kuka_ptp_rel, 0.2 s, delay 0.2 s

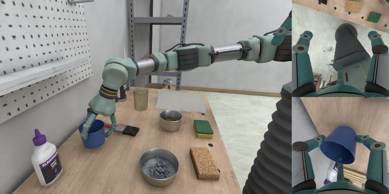R joints 79 40 -79 38 -126 74 61, 709 -496 65, 39 -12 -91, -12 98 -18, 83, tips 0 -50 146, 42 25 146, -43 26 146. L joints 124 5 -82 88 -99 124 -45, 380 -56 395, 0 0 -100, 0 -100 0, 142, tips 0 82 147, 71 -41 147, -71 -41 147. Torso joints 415. Camera 808 2 415, -50 -76 -41, -84 55 1

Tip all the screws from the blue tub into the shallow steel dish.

R: PTP_REL {A1 -0.06, A2 -0.15, A3 0.04, A4 -0.33, A5 0.10, A6 -0.14, A7 -0.15}
R: GRIP(68.6)
